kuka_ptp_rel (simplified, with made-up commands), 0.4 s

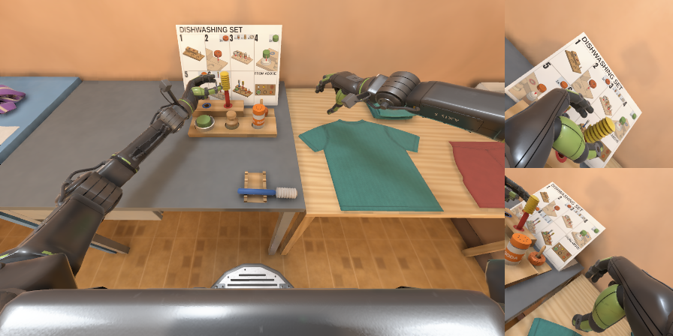R joints 99 56 -109 92 -120 19 -142, 639 -245 1001, 40 17 -90, 83 35 43, 67, tips 15 6 124, 24 88 126, 6 87 125, -10 40 66, -21 39 60. L joints 53 27 -52 60 11 3 133, 741 135 1001, 48 -88 1, -88 -48 0, 51, tips 15 -14 124, 23 -80 126, 6 -79 125, -10 -40 66, -21 -39 60. Torso joints 414. Base. Head 0 54. Camera 97 -1 1373, 58 0 -82, 0 -100 0

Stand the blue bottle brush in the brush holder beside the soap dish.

R: PTP_REL {A1 -0.01, A2 -0.05, A3 -0.02, A4 -0.07, A5 0.06, A6 -0.03, A7 -0.04}
L: PTP_REL {A1 -1.31, A2 3.20, A3 0.04, A4 4.95, A5 0.84, A6 -1.56, A7 0.37}
L: GRIP(50.9)
